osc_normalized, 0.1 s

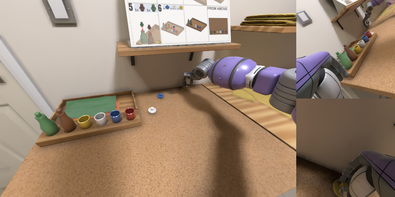R 723 -442 27, 17 -5 -98, 94 -31 18, 7, tips 16 38 122, 23 61 124, 6 60 124, -10 41 57. L 414 389 98, 24 -24 -94, -66 67 -34, 51, tips 15 -14 124, 21 -80 125, 4 -80 125, -13 -81 122. Base. Head -17 36. Camera 214 -26 372, 77 -24 -59, -29 -96 0

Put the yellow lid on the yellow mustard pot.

[-0.028, 0.009, 0.026, -0.007, -0.023, 0.000, 1.00, 0.000, 0.000, 0.000, 0.000, 0.000, 0.000, 0.000, 0.000, 0.000, 0.000, 0.009, -0.004, 0.000, 0.000, 0.000, 0.000, 0.000, 0.000, -0.07, 0.000, 0.000, 0.000, 0.000, 0.000, 0.000, 0.000, 0.000, 0.000, 0.000, 0.000, 0.000, 0.000, 0.000, 0.000, 0.000, 0.000]
